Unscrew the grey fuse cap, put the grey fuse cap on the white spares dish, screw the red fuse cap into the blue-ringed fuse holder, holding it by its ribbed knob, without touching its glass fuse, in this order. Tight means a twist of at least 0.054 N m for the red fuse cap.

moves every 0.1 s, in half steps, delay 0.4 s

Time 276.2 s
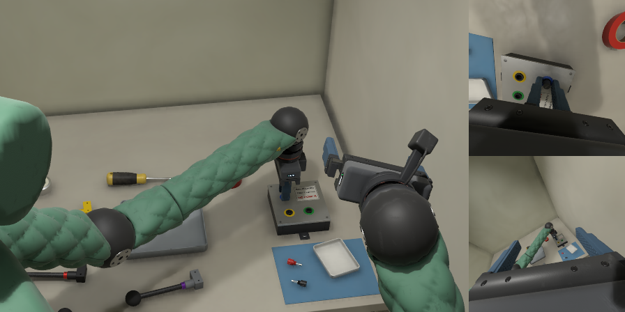C541 R546675451501531595597522492110e580762339 L529823582500600500487500599020e434774500

R494500499 L492502501498610500500
L496500500498610500500
L498500498498610500500
L498500500498610500500
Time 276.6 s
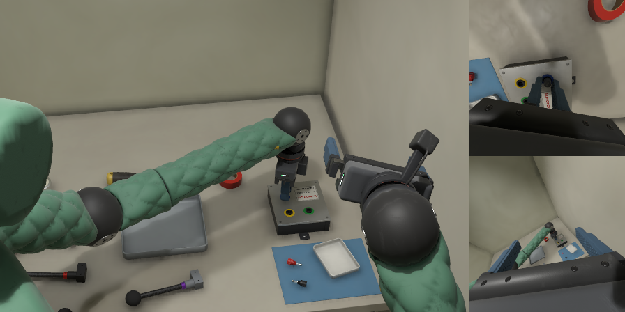C541 R546675451501531595597522492110e580762339 L530823583499600501542499591020e424765514

L498500498498610500500
L498498498498608498500
L496500500500608500500e501482514
L498498500500608500500
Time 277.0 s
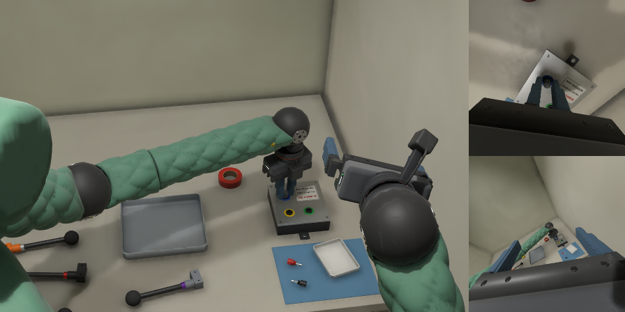C541 R546675451501531595597522492110e580762339 L529823583499600501596501530020e420759520

L500500498500610500500
L498500500500608500500
L498500500498610500500
L498500498498606500500e507482507
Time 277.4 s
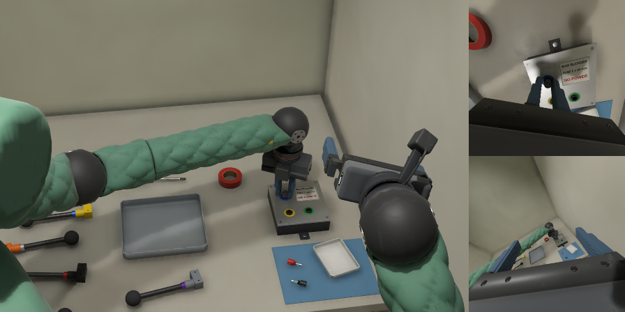C541 R546675451501531595597522492110e581762339 L529823583499600501586501448020e418754524

L498500498500610500500
L498498500500608500500
L498498500500606500500
L498500498500610500500
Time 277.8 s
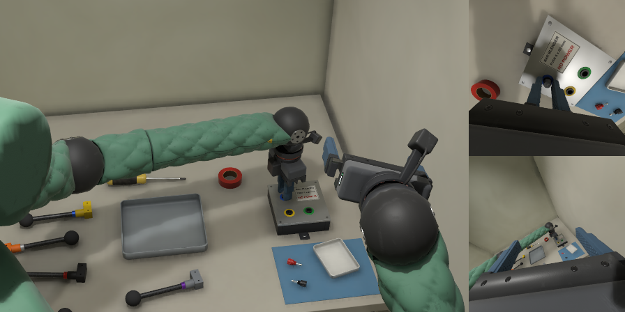C541 R546675451501531595597522492110e580762339 L530823583500600500519500402020e417750527

L498500500498608500500e510488505
L498500500498606500500
L498502498500606500500
L498498500500608500500
